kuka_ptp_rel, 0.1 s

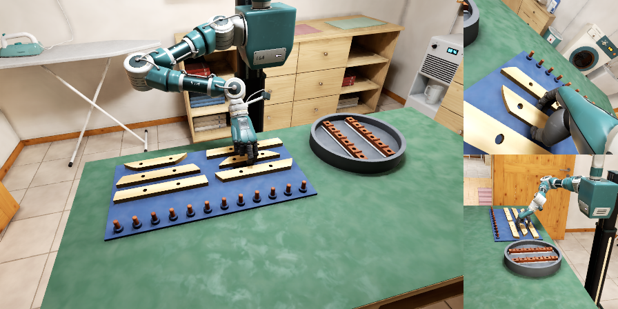R joints 65 67 -88 134 32 -71 77, 440 -172 28, 0 0 -100, 100 0 0, 33, tips 15 22 125, 24 70 125, 6 70 125, -10 40 66, -21 39 59. Torso joints 658. Base. Camera 1127 -379 586, -78 17 -61, 24 97 -4

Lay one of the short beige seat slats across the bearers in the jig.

GRIP(16.8)
SET_little({little_x 1.0, little_y 0.0, little_z -1.4})
